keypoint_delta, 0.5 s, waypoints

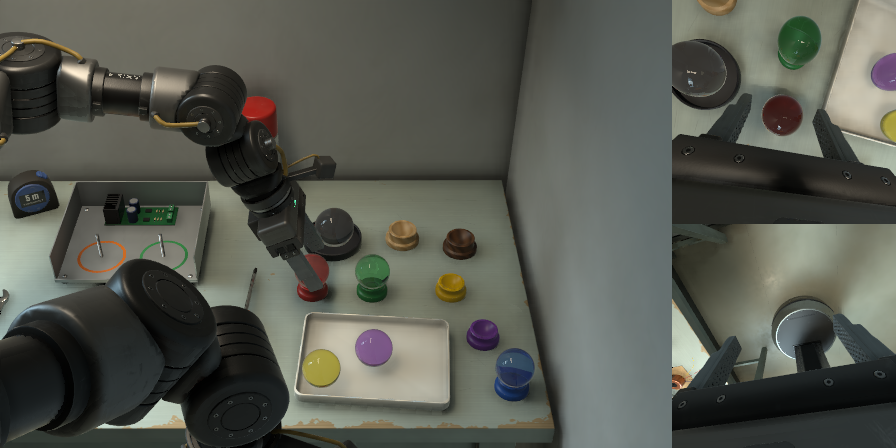R -78 700 426, 0 100 0, -1 0 -100, 110. L -38 896 985, 43 90 -1, -1 0 -100, 74. Camera 954, 0 64 77, 100 1 0

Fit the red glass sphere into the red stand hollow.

R499500499501499501501500501 L476402480500501500500501500
